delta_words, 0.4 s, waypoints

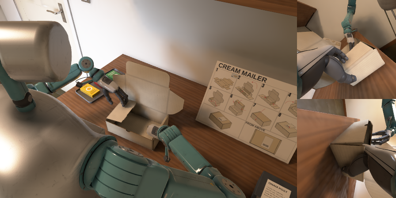R 29 825 666, 33 78 54, -86 0 51, 4, tips 12 37 123, 19 55 123, 5 56 124. L -170 738 784, 23 97 -12, -86 26 43, 58, tips 15 -10 124, 21 -84 125, 4 -82 125. Base. Camera 847, -2 68 74, 100 3 0

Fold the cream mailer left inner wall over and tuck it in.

R right 3 down 12 tipaway 1 close 4t507528487i501486494m500493497 L right 22 down 26 near 7 tipleft 1 close 1t501499500i500501500m500499500 B500500500
